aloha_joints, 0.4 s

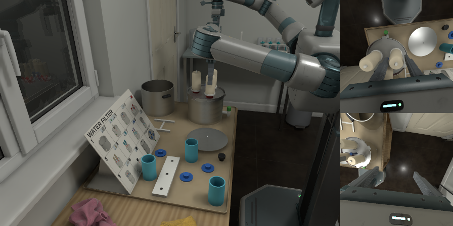R joints 130 65 -108 98 -71 106 -147, 525 -471 404, 0 0 -100, 0 -100 0, 128. L joints 104 1 -94 94 -77 85 96, 507 -129 256, 0 0 -100, -5 100 0, 60. Torso joints 701. Base. Camera 362 1202 790, 24 -84 -48, -97 -25 -3
[1.816, 0.009, -1.642, 1.648, -1.336, 1.486, 1.672, 0.47, 2.274, 1.141, -1.889, 1.712, -1.241, 1.852, -2.569, 1.00, 0.701, 0.000, 0.000, 0.000]

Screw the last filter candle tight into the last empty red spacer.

[1.818, 0.011, -1.644, 1.651, -1.333, 1.484, 1.708, 0.35, 2.275, 1.140, -1.888, 1.713, -1.241, 1.852, -2.568, 1.00, 0.701, 0.000, 0.000, 0.000]
